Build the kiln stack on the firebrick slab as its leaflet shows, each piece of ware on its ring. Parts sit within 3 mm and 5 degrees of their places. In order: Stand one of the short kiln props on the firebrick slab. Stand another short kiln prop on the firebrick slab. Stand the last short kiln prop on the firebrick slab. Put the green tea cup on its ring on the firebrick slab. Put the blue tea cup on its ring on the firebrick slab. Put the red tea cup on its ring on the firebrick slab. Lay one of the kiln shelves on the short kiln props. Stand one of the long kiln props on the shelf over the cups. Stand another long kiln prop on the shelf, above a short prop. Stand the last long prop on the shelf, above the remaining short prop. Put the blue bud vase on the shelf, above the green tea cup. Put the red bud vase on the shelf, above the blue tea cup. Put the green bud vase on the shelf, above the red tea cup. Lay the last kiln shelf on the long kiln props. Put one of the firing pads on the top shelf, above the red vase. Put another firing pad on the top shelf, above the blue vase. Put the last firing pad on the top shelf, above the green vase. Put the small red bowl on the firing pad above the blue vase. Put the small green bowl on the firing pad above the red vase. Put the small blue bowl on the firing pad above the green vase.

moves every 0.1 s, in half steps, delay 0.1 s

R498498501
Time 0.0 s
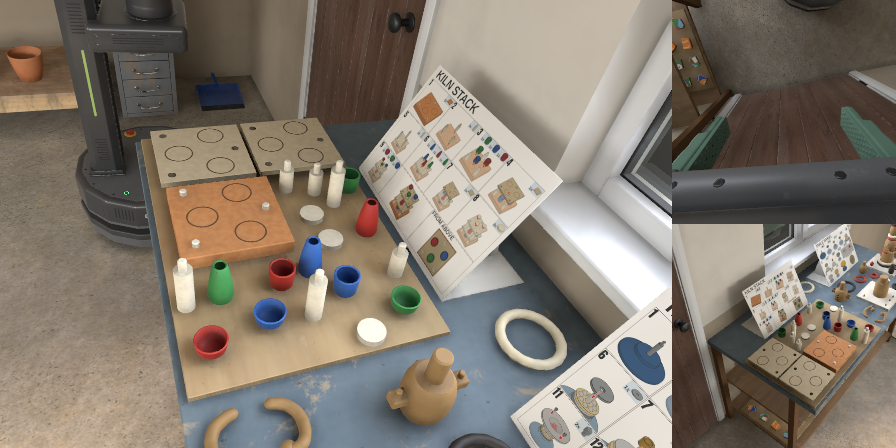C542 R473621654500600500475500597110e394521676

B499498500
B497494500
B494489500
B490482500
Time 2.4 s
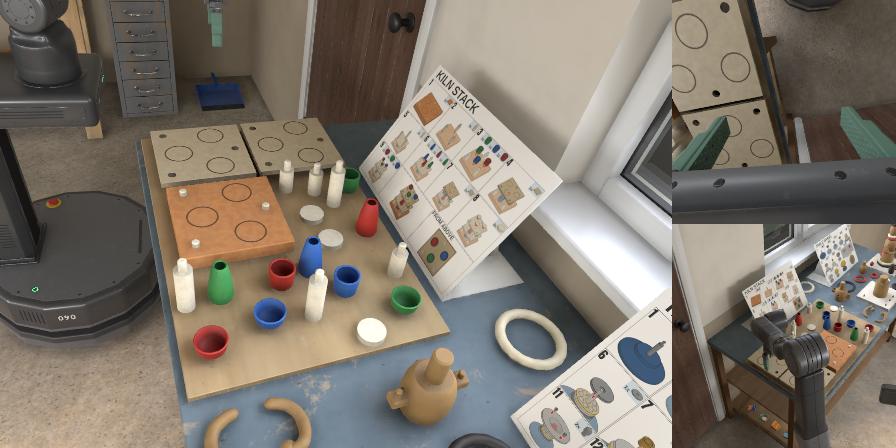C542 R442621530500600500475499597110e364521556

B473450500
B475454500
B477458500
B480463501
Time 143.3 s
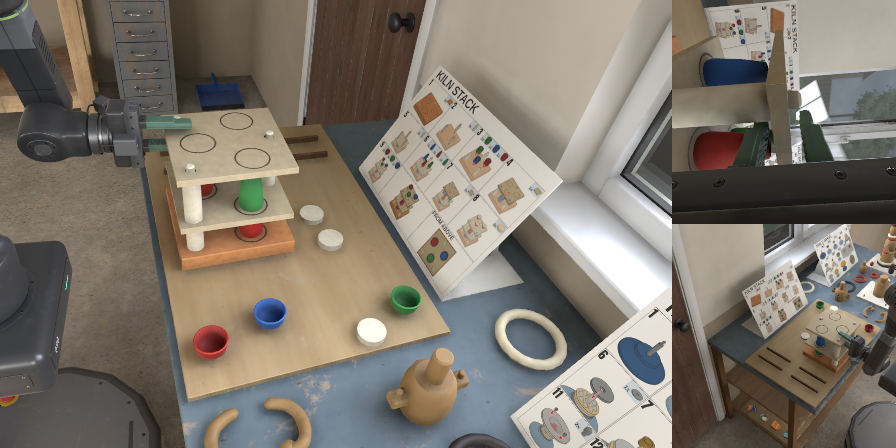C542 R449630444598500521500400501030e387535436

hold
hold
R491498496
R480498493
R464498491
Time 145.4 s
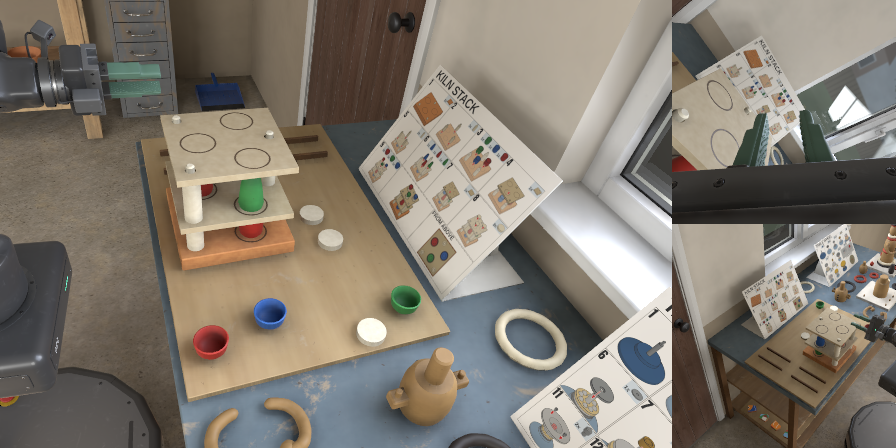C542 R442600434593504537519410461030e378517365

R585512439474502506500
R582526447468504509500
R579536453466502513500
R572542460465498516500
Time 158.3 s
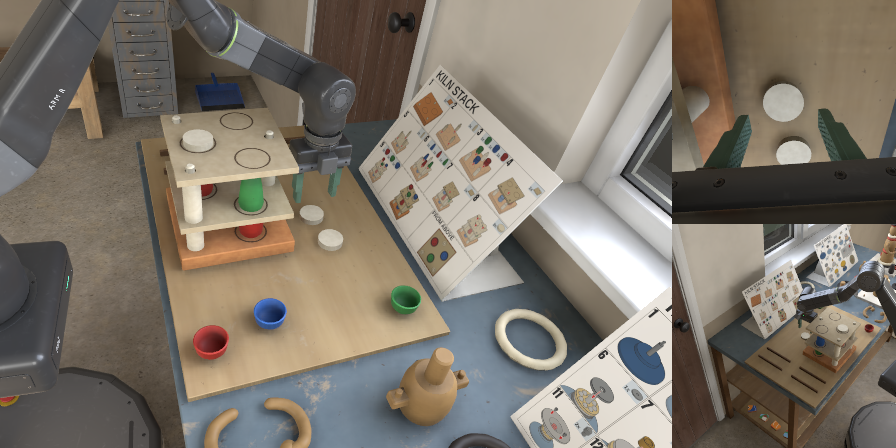C542 R506666452499600500591501542065e441549422

R499518498
R499506498
hold
hold
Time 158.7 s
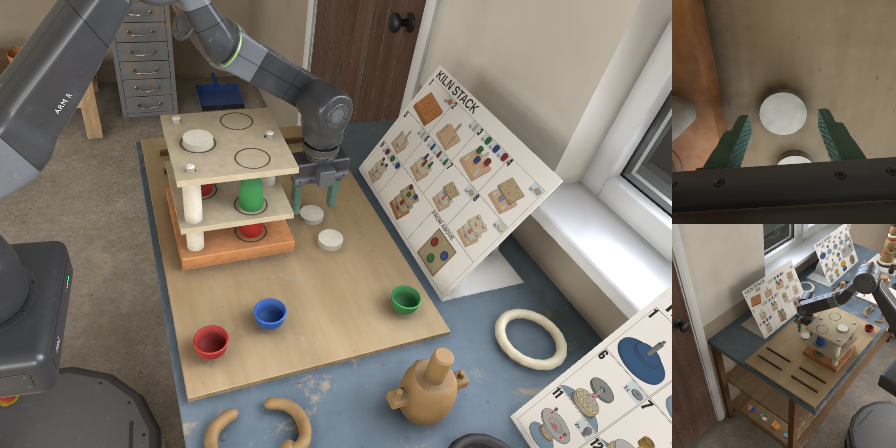C542 R506672452500600500591500542065e443552424

hold
hold
R496496498
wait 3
R499504498
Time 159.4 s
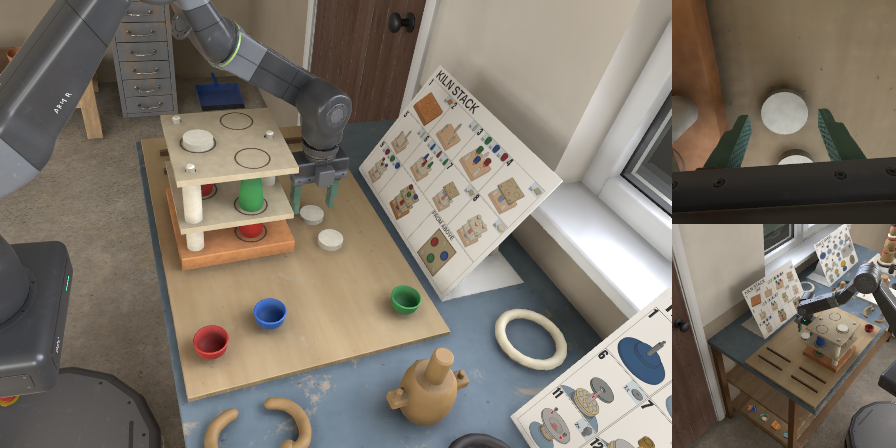C542 R506672452500600500591500542065e442551424

R500512500
R500518500
R499522498
R499520498
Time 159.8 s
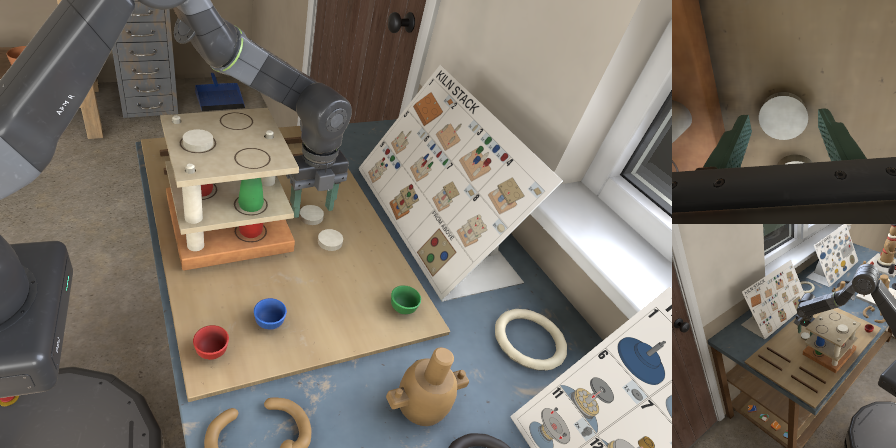C542 R506675452500600500591500542065e443553425

R499512498
hold
hold
R499498498500502500479
hold
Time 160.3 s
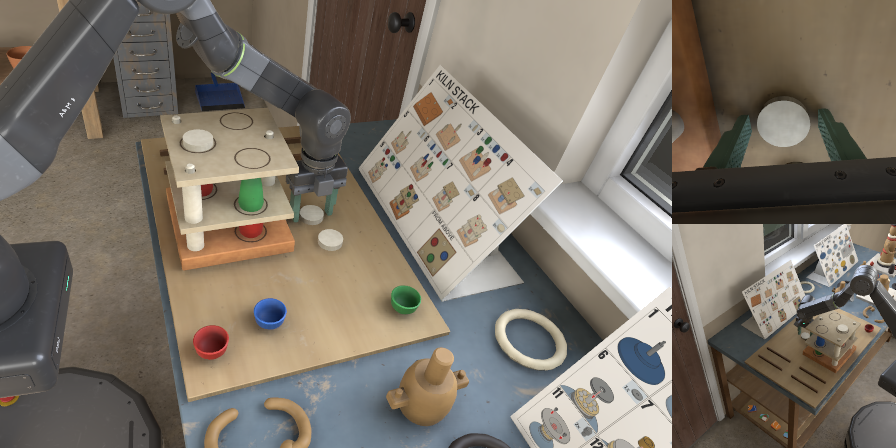C542 R506677452500600500591500542065e445554426

hold
hold
hold
hold
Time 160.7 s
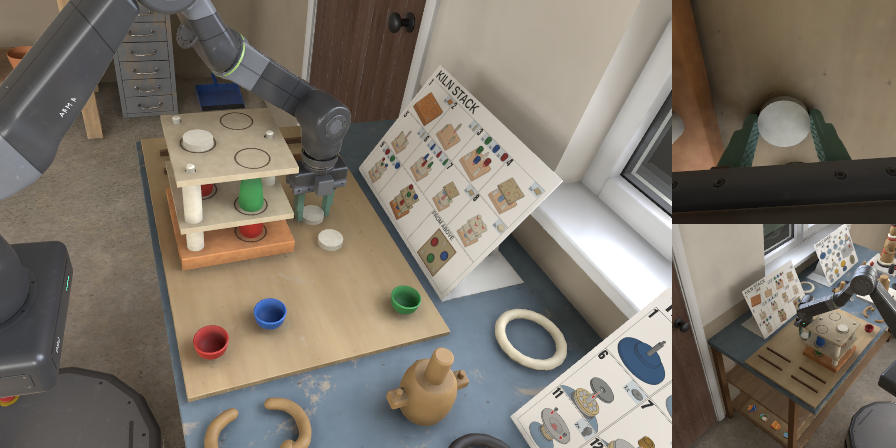C542 R506677452500600500591500541049e445554426

R499496498500500500495
R499486498
R499472498
R497446499
R497424499
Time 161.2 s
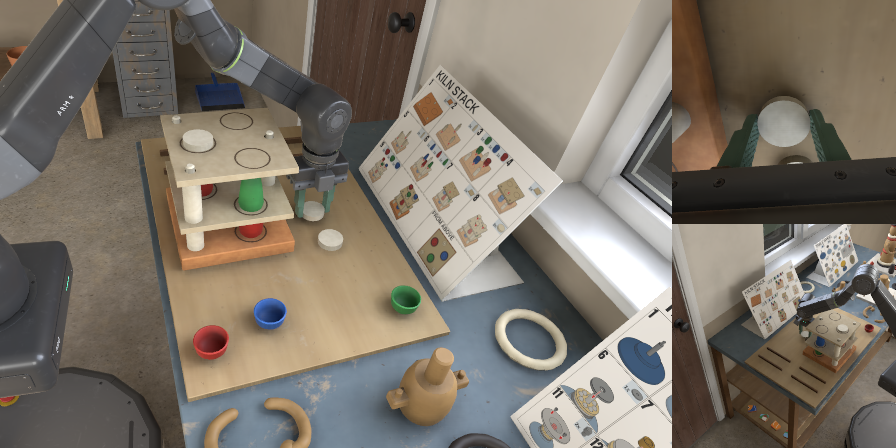C542 R506673452500600500591500541049e444553425

R499404498
R499394498
R499390498
R496390498
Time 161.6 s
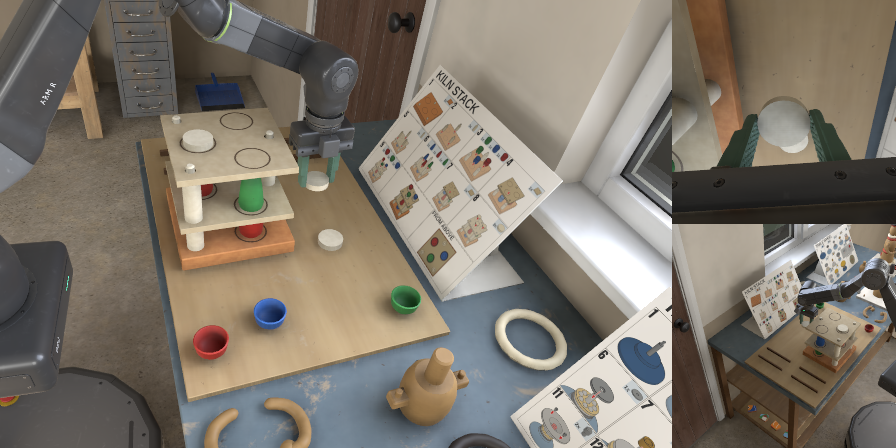C542 R506652452500600500591500541049e437544420

R490392499
R479398501
R454414504
R430430507
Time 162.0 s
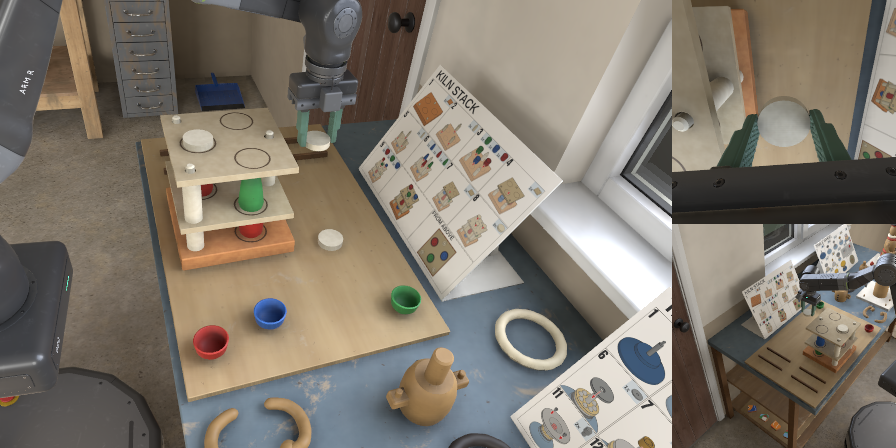C542 R503630453500600500591500541049e428536414

R409450507
R399468511
R395484511
R399496511
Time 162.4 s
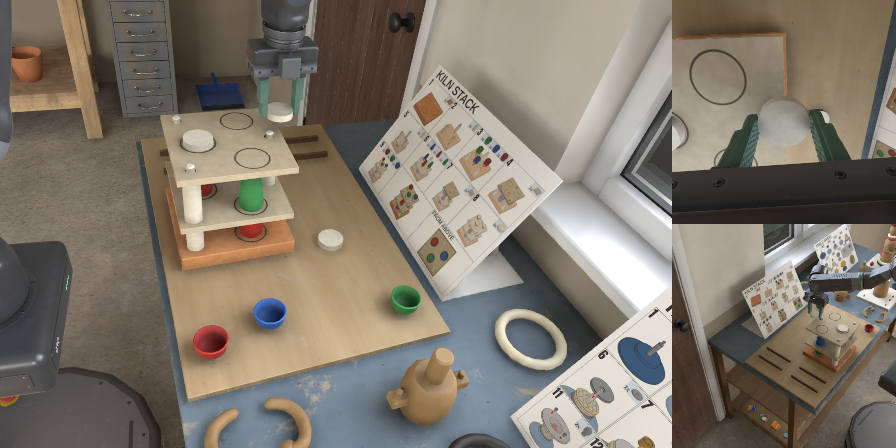C542 R483620455500600500591500541049e413527408

R418508507501500502500
R440520505
R467524503
R488520500
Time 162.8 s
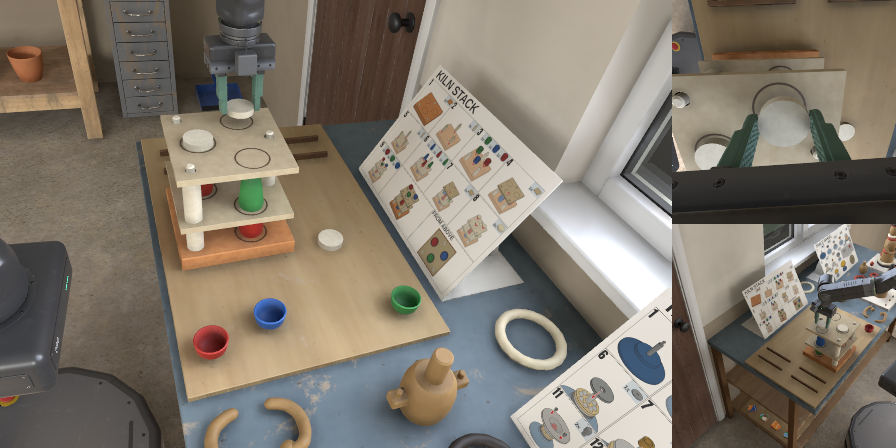C542 R467623457499600500591500541049e403523404

R497510499
hold
hold
hold
R500506496
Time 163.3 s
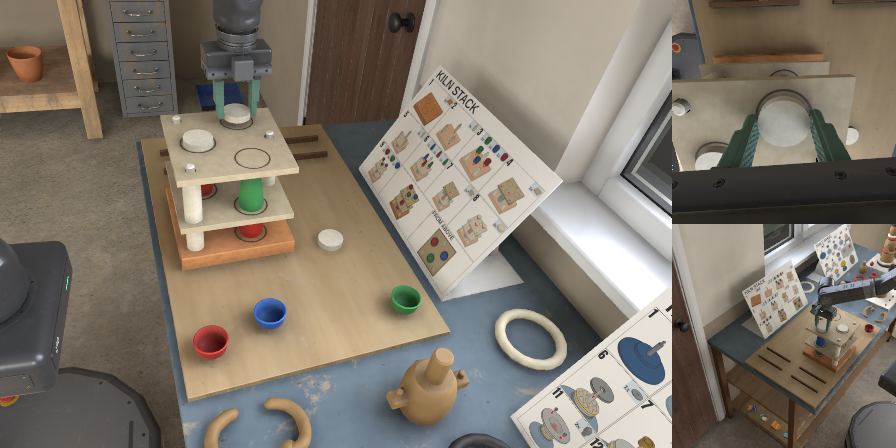C542 R466625457499600500591501541049e403523405

R501512495
R501510497
R499506498500500500514
R499502498
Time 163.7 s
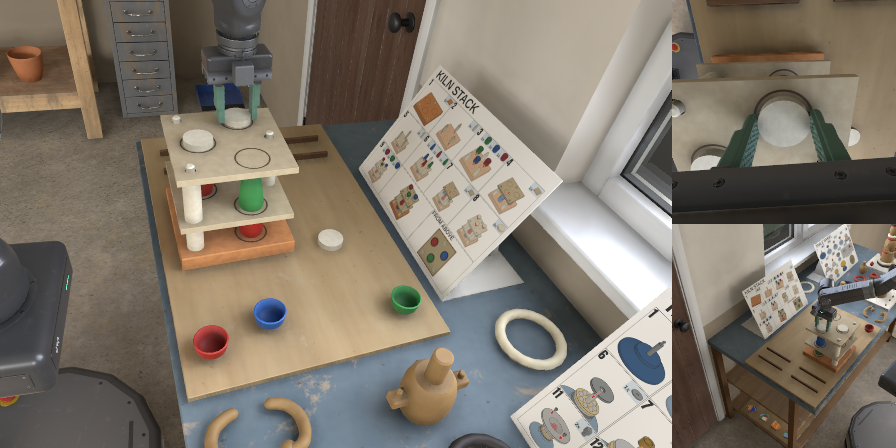C542 R466627457499600500591501541049e404524405

hold
hold
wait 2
R499496498
R501488497
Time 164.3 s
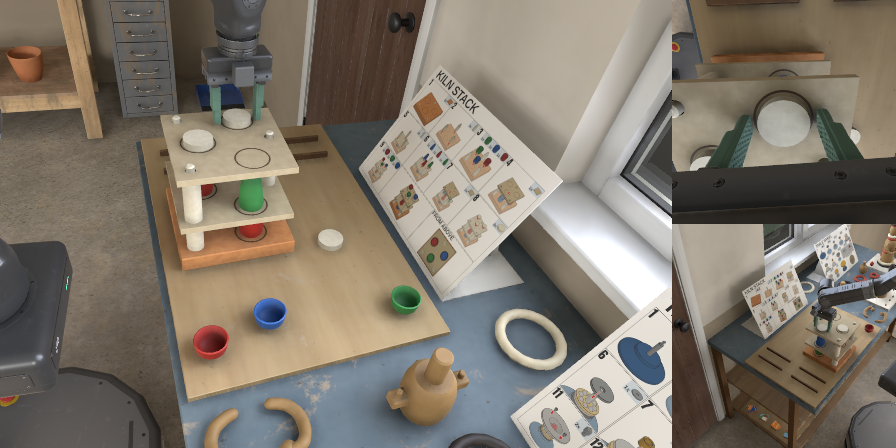C542 R467628457499600500591501541063e404524406

R506476494
R526470485
R549468476
R573478466
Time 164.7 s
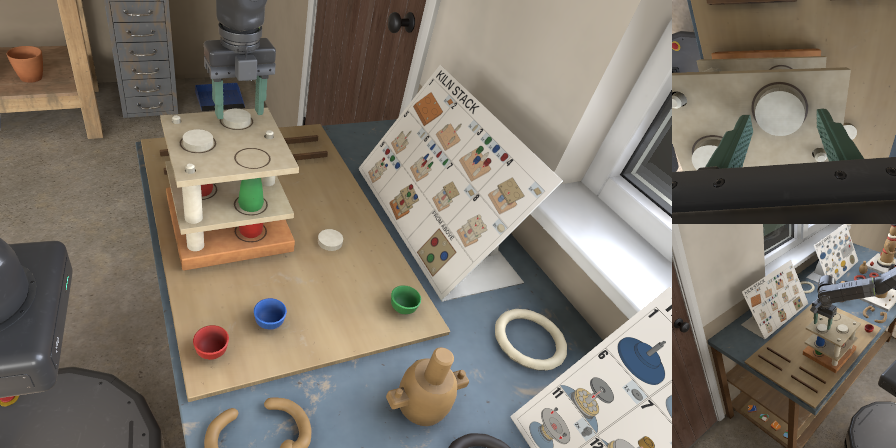C542 R469623456499600500591501541063e404523404

R589490459
R598500454
R598506454500500500503
R596512455
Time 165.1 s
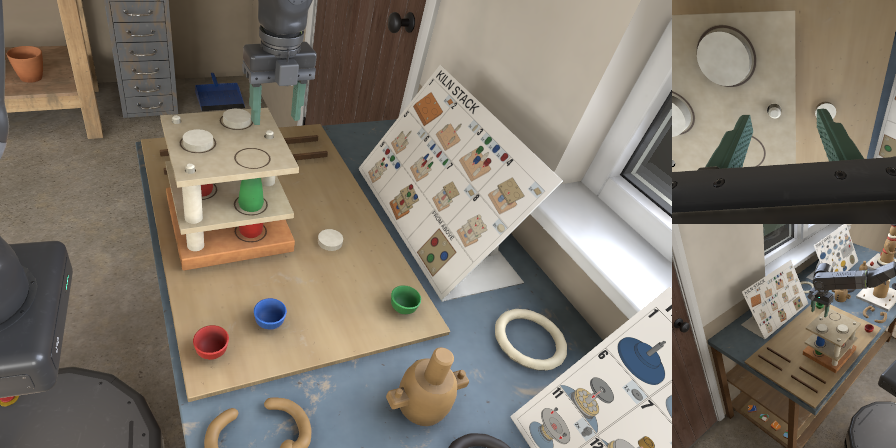C542 R488621447499600500591501541063e414526405

R593518457501500497500
R585534459
R574550464
R553570476
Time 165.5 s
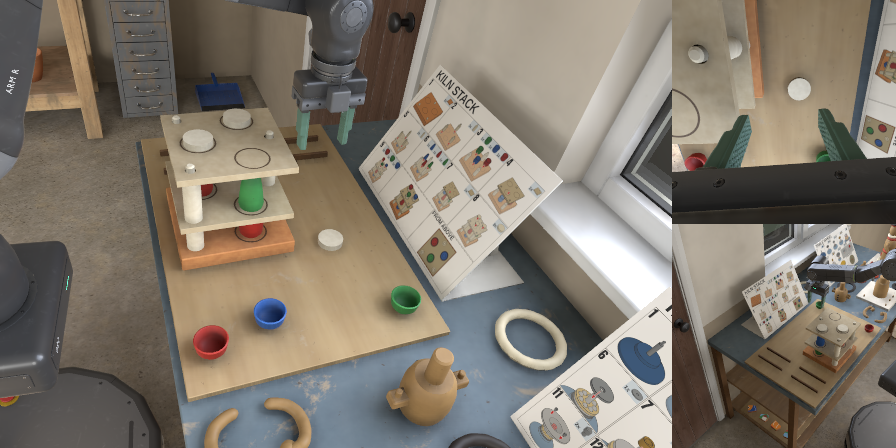C542 R508626438499600501591501541066e428533406

R531586486
R510598494
R501602497
R497600499
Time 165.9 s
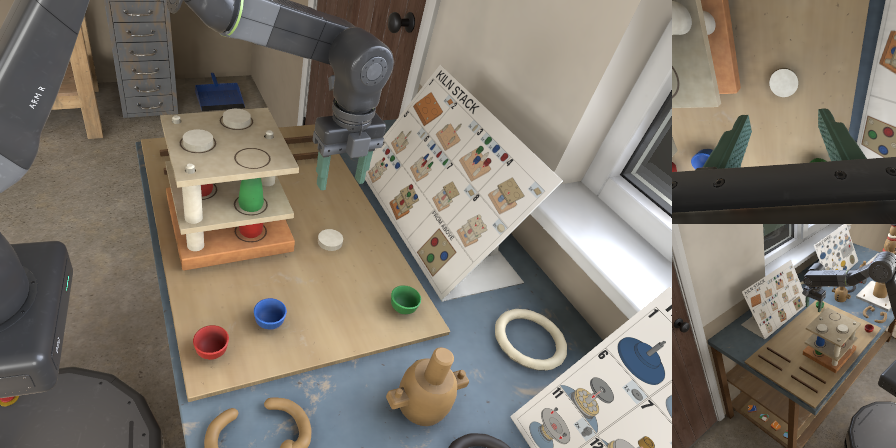C542 R516644435499600501591501541066e439541409

R497596499
R497582499
R499566498
R499544498
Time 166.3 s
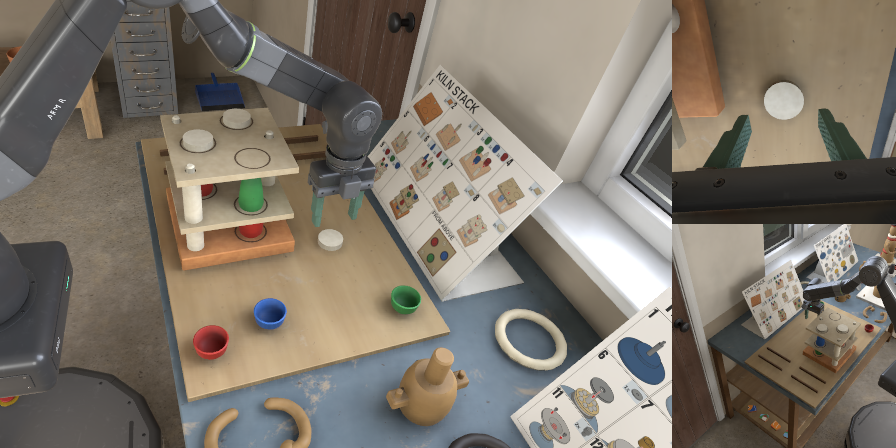C542 R516665435499600500591500541066e447549413

R499524498
R497508499
hold
hold
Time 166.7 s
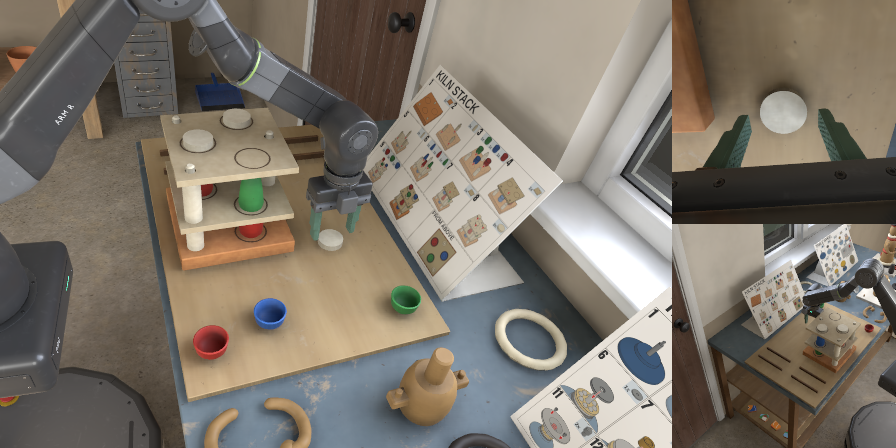C542 R516672434500600501591500541066e449552415

R500498500
R500500500
R499504498
R497510499
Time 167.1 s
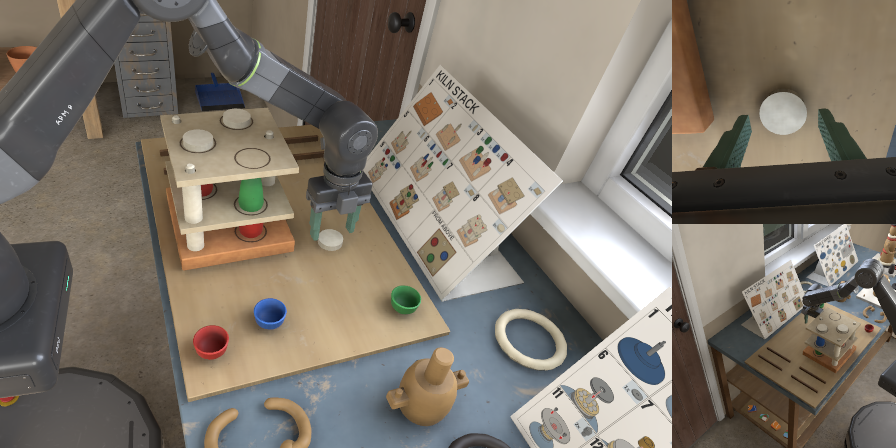C542 R516672435500600501591500541066e449552415

R498518501
R498522501
R500516500
R499510498
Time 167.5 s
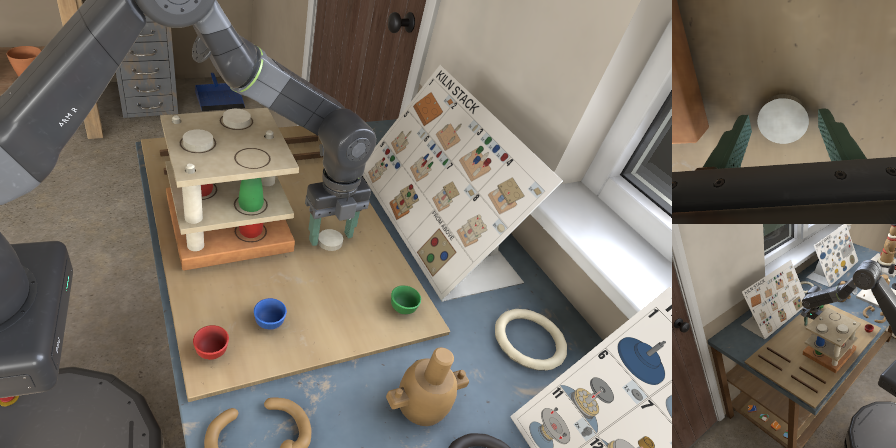C542 R516676435499600500591500541066e451554416

hold
hold
R497498499500500500479
hold
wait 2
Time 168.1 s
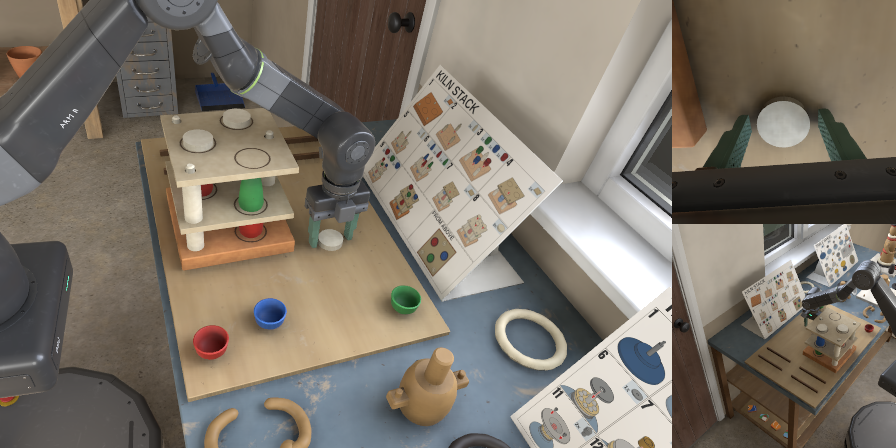C542 R516677435500600500591500541066e451555416

hold
hold
R499496498
R499488498
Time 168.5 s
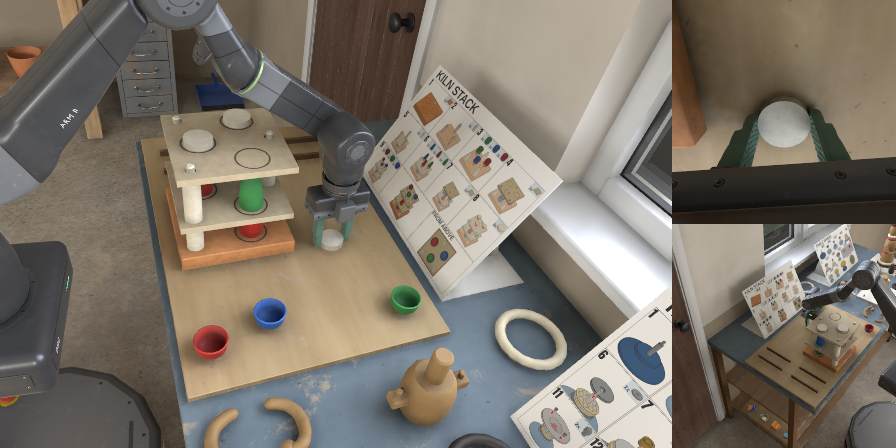C542 R516677435499600500591500541049e451555416

R499472498500500500495
R499448498
R499426498
R499408498
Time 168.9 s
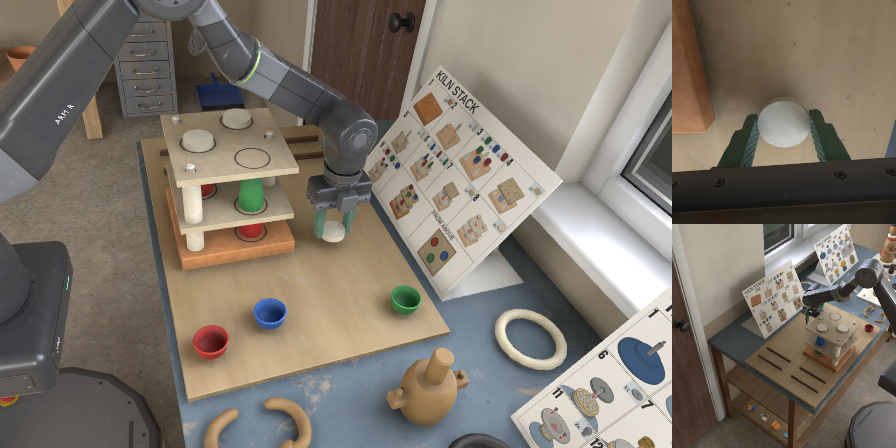C542 R516669435499600500591500541048e449552415

R499396498
R497392499
R497392499
R493396500
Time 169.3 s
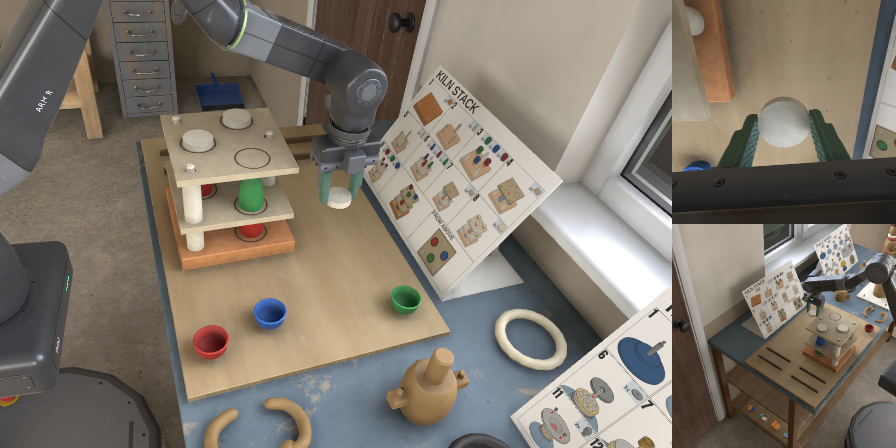C542 R516647435500600501591500541048e441543410

R484400496
R461414493
R436432489
R415456485
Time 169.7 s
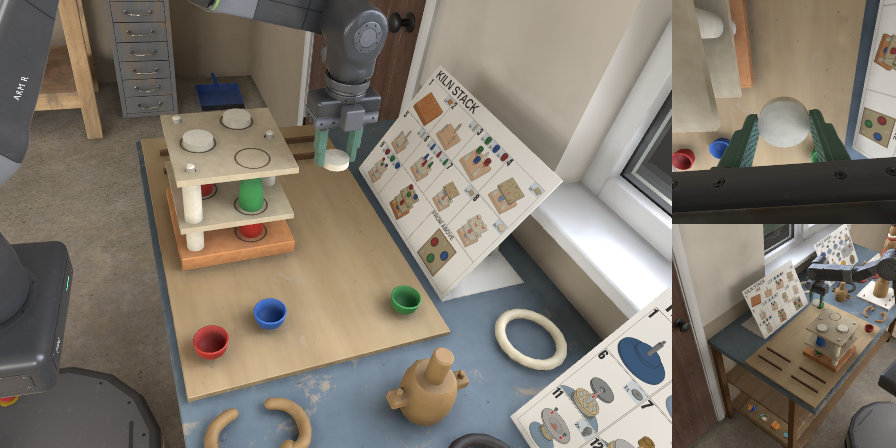C542 R510627434500600501591500541048e431535406

R402474483
R398488484
R403496485
R417502486
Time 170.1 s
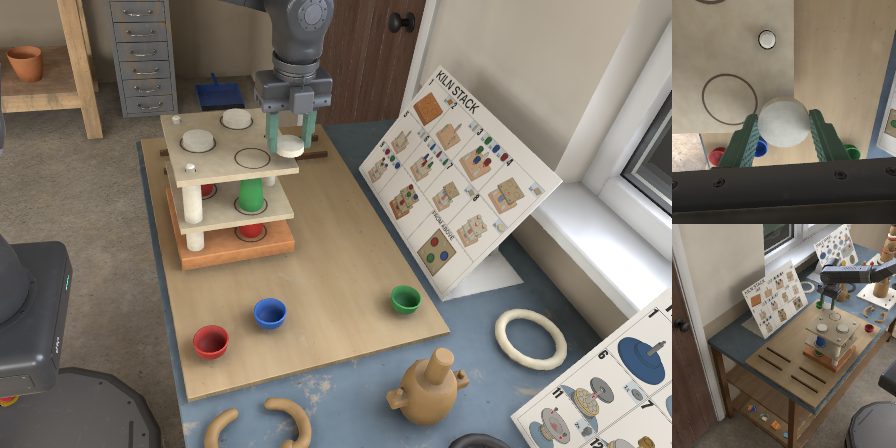C542 R489622431500600500591500541048e414525399

R436506489
R461512493
R482514497
R495508499
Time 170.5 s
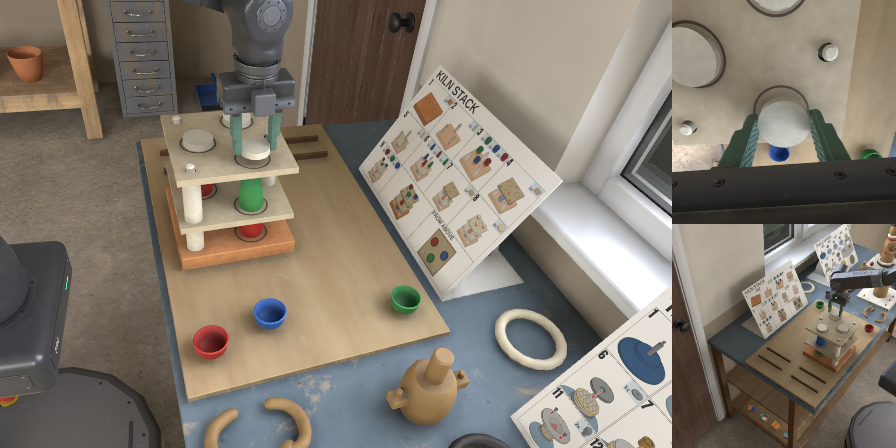C542 R478624429499600500591500541048e405521394

hold
hold
R499506498
R497514499
R497512499
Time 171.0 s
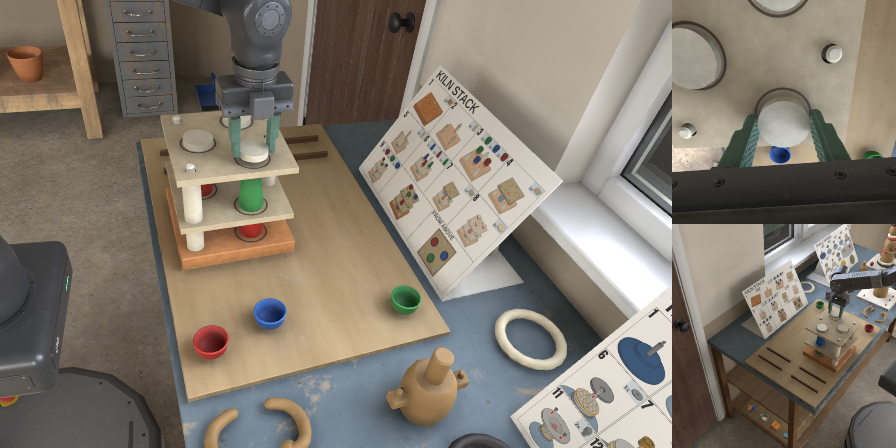C542 R477626429499600500591500541048e405521395

R497506499500500500514
R499502498
hold
R500500500
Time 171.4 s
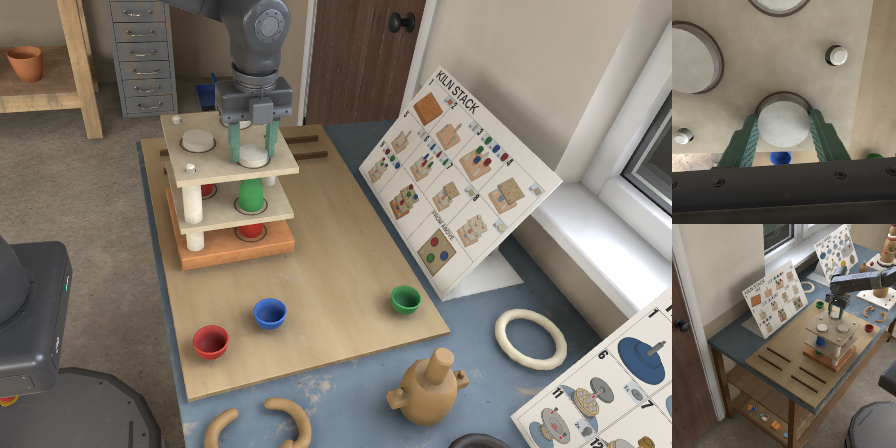C542 R477628429499600500591501541048e405522395

hold
hold
R499496498
R499486498
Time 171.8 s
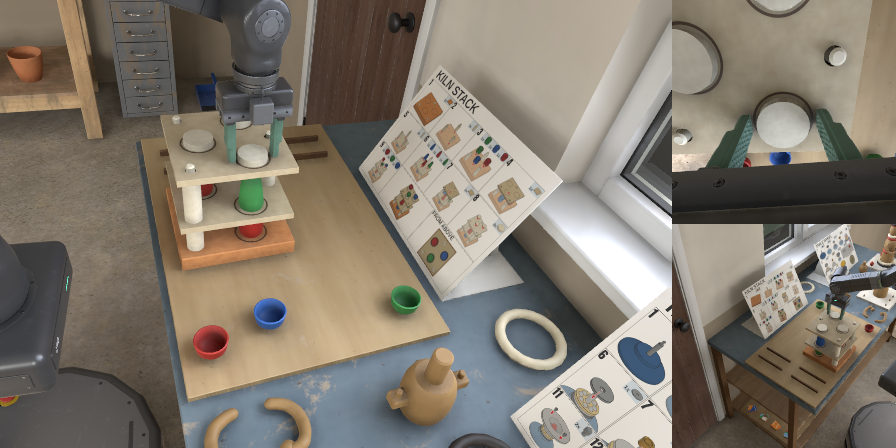C542 R477628429499600500591501541062e406522395

R497474495
R495462484
R496458470
R493478448
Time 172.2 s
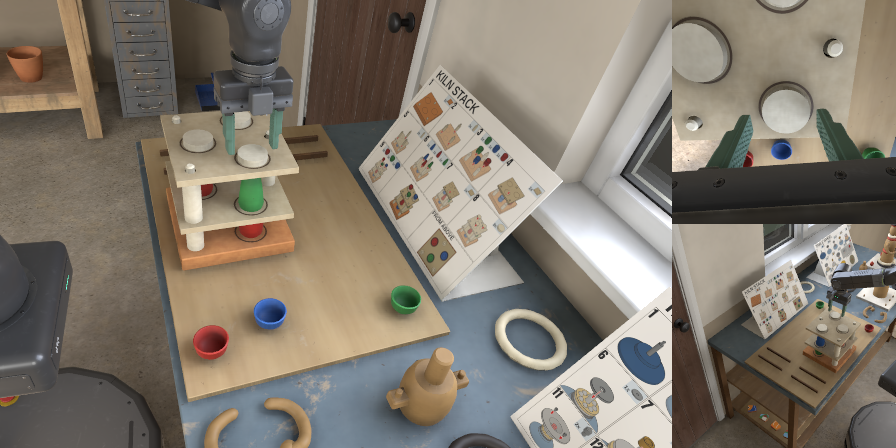C542 R477622427499600500591500541062e403521393

R492508431
R491538417
R489556411499500498506
R488564409
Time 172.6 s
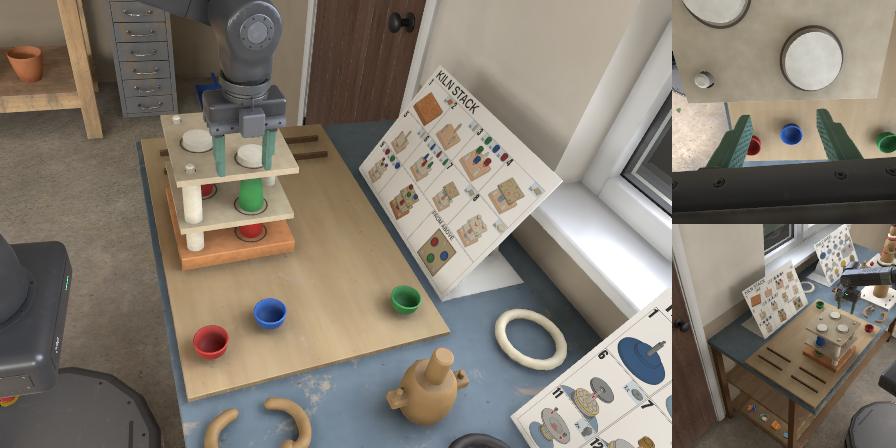C542 R475626411499600501591500541062e400519388

R489566411
R490568413
R490566413
R489566414
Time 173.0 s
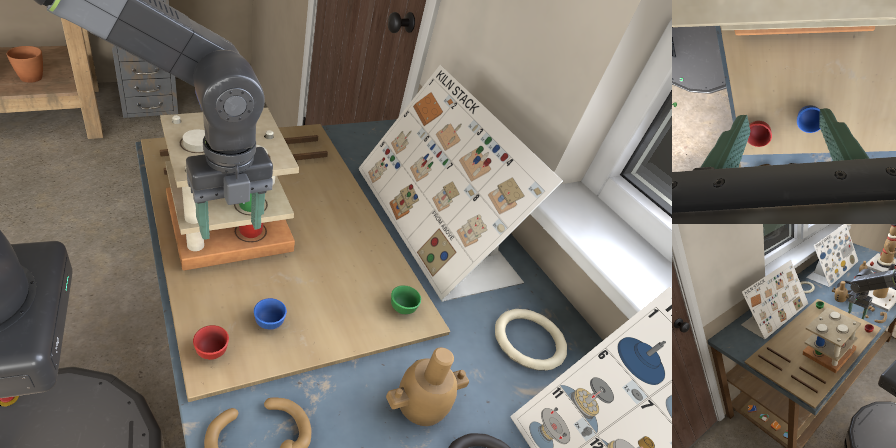C542 R473640392500600501591500541068e404520385

R489568414
R491570417
R491570426
R493566444
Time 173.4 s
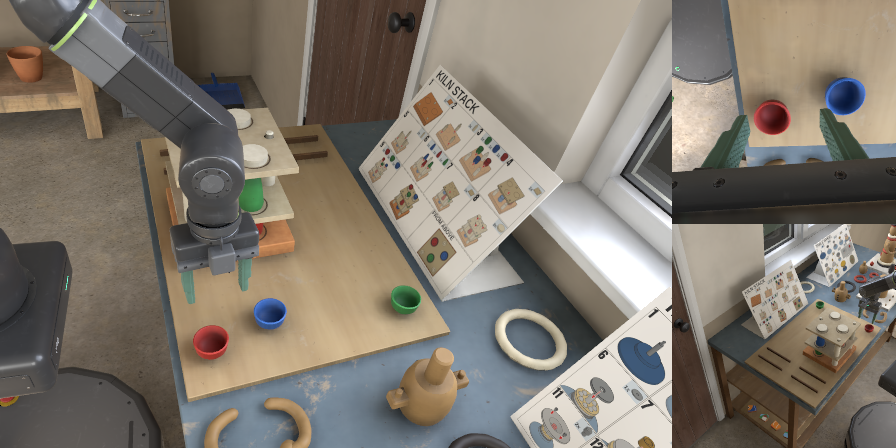C542 R471656374500600501591500541068e414522382

R494556459
R497540479
R499526494
R497512499
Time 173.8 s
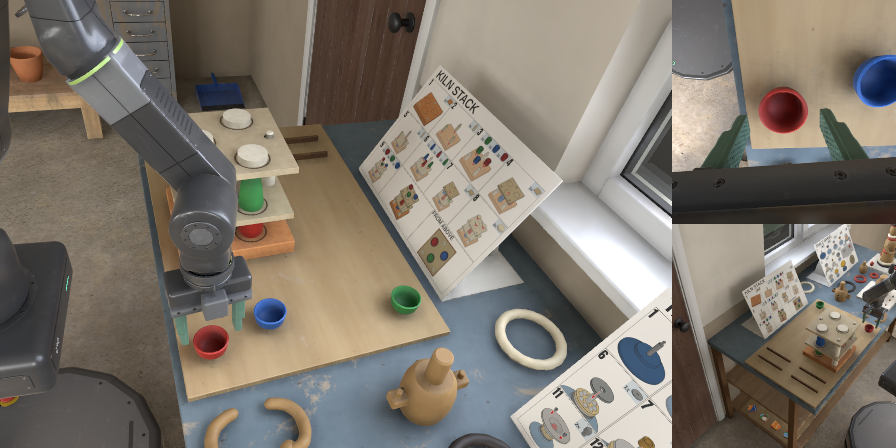C542 R470667366500600500591500541068e426527379

R497502499500500500500
hold
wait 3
R499500503
hold
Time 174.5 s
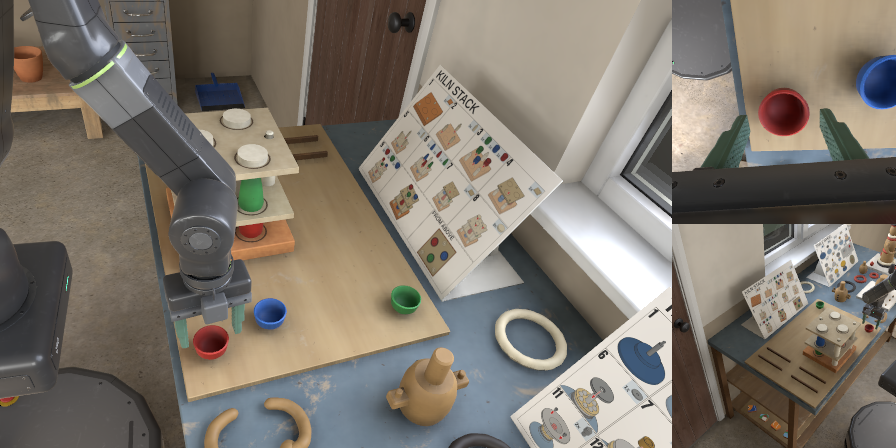C542 R470668366500600500591500541068e427528379

hold
hold
R498506501
R497514502
R497524502
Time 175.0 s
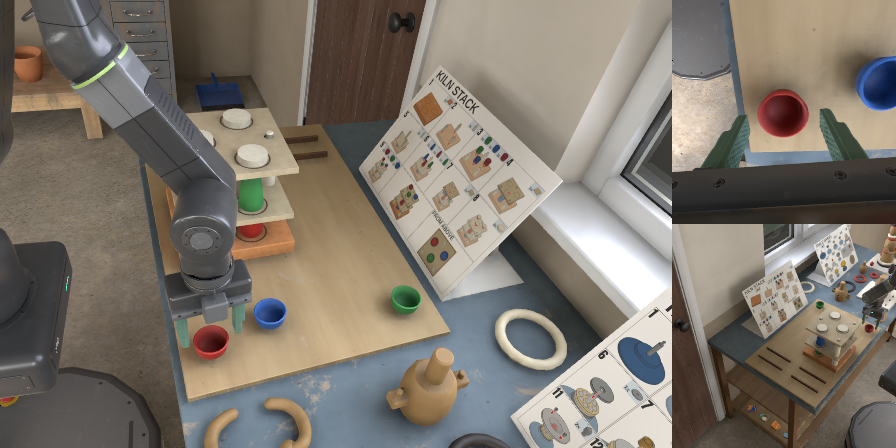C542 R470668366500600500591500541068e428528379

R497530499
R499524498
R498514501
R498506501
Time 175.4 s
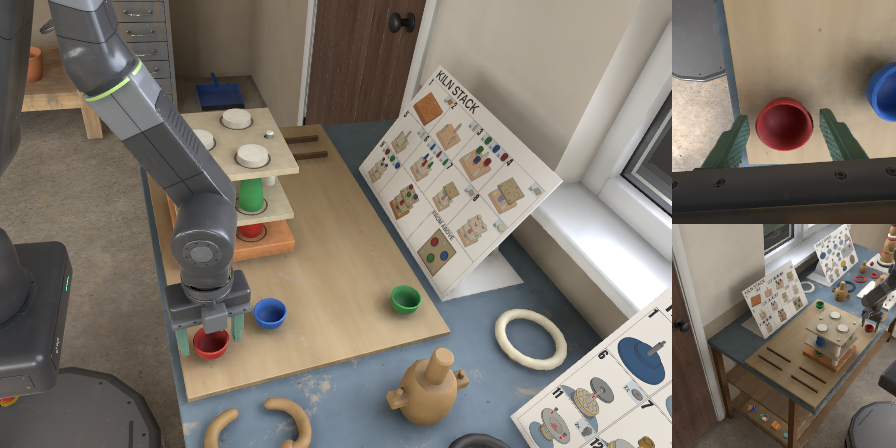C542 R470674366500600500591500541068e434531380

hold
hold
R498498501500500500478
hold
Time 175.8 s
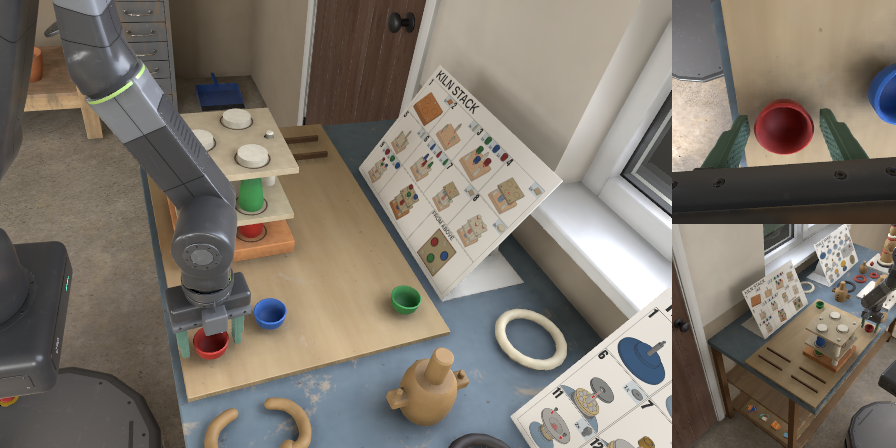C542 R470675367500600500591500541068e435532380

hold
hold
R499498498
R499488498
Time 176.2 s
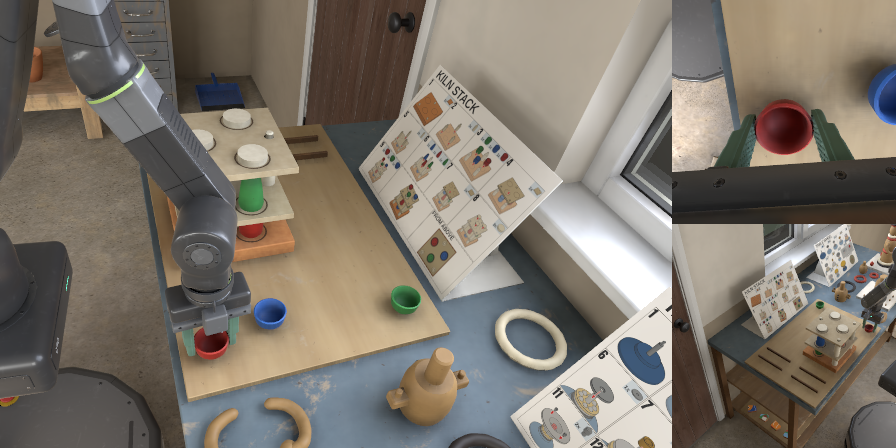C542 R470675367500600500591500541052e434532380

R498472501500500500493
R498448501500500500504
R498424501
R497406499
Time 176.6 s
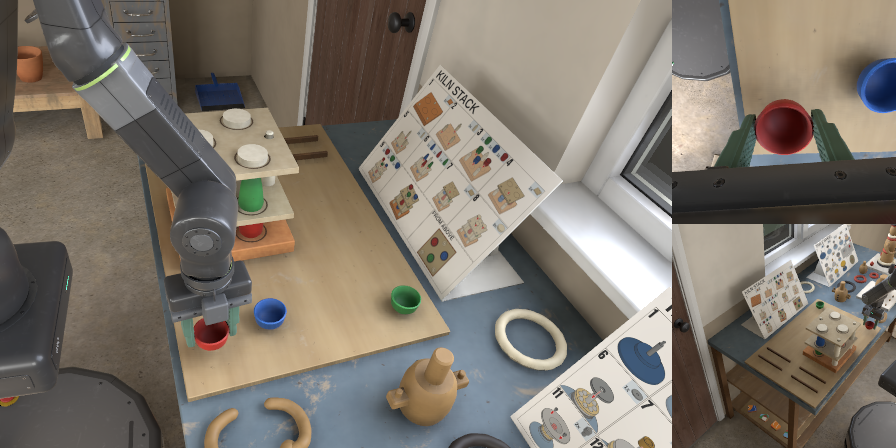C542 R470667367500600500591500541052e428528379

R497396499
R498392501
R498394508
R497404530
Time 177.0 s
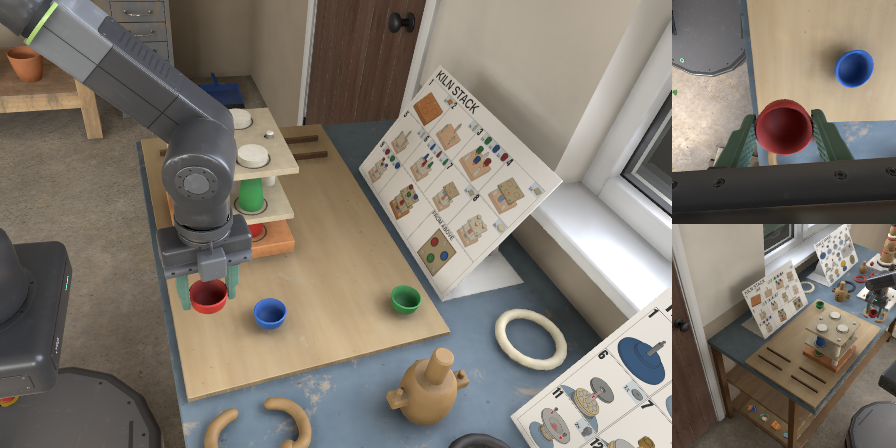C542 R470644367500600501591500541052e408520378

R497414553
R496432576
R496448591
R496462600
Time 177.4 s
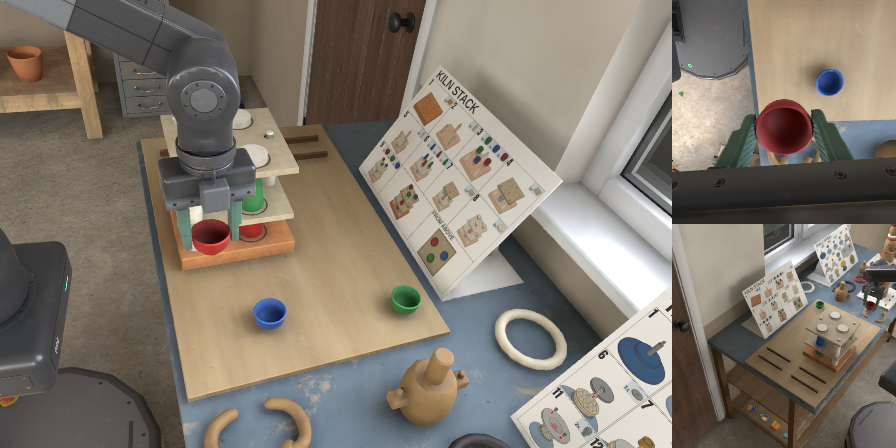C542 R469627380500600500591500541052e393517378

R496472604
R496478607
R496478607502500499500
R495478605
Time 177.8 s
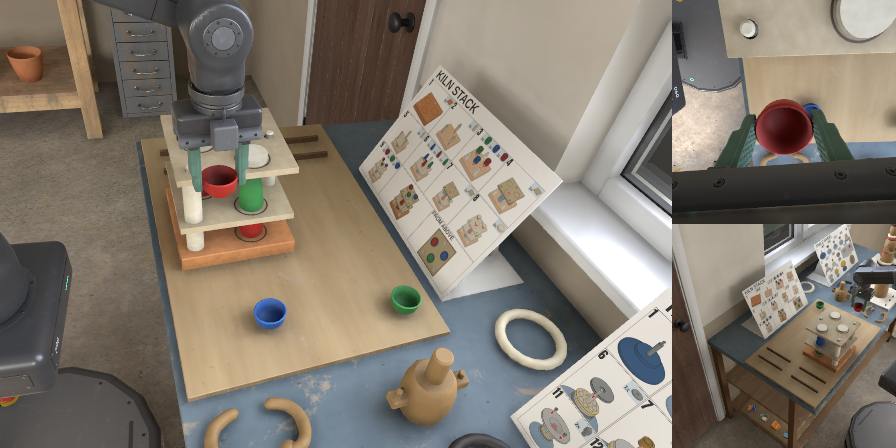C542 R468620402500600500591500541052e390517381

R496478607
R496478607
R496478607
R496480607
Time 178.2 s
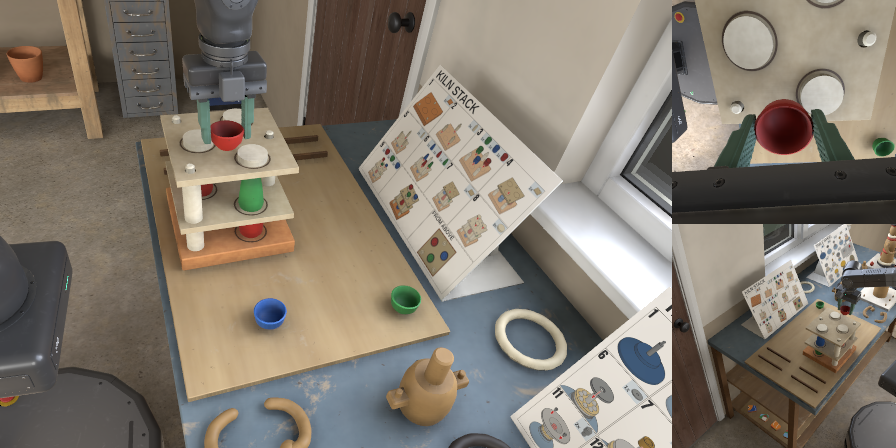C542 R467615426500600500591500541052e392518385

R496484607
R495492603
R497502593
R498520571
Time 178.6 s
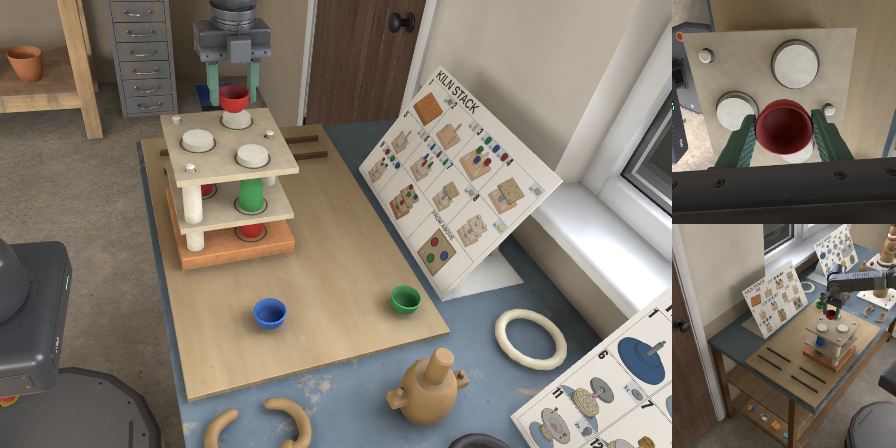C542 R467612448500600500591500541052e397520395

R497534546
R499532522
R499524505
hold
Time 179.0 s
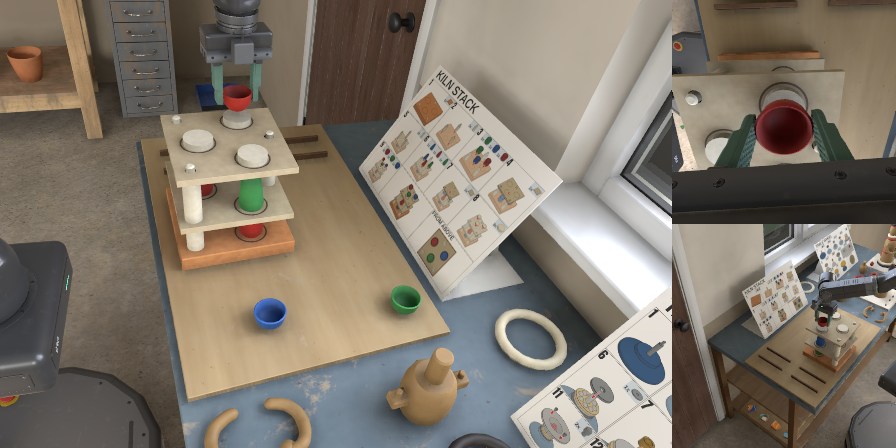C542 R466619458500600500591500541052e401522403

R498502497
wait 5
R500498496
hold
hold
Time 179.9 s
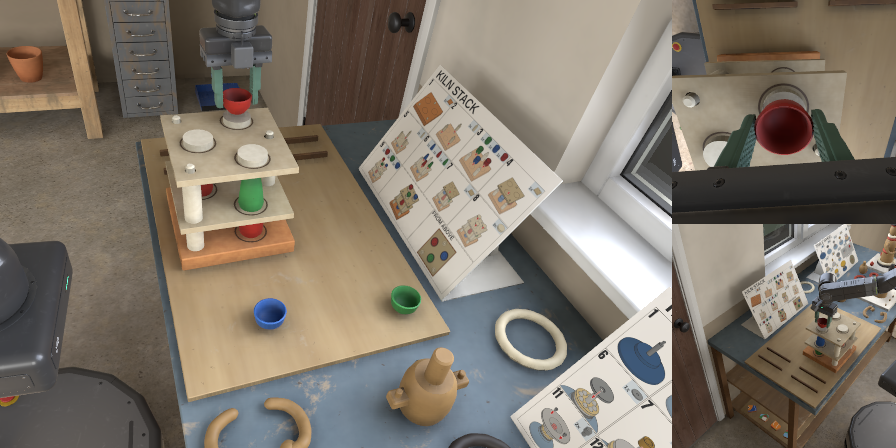C542 R466620457500600500591500541052e402522403

hold
R499506498
R499512498501500502500
R499512498
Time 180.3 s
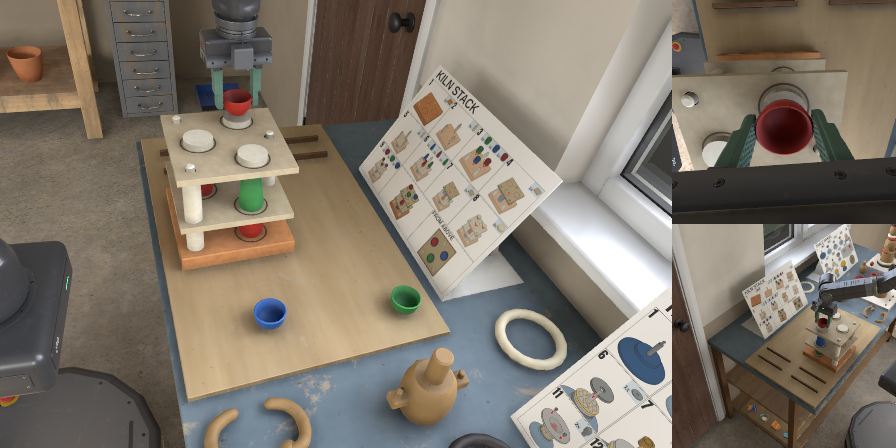C542 R466621457500600500591500541052e402523403

R499506498501500502515
R499502498
hold
hold
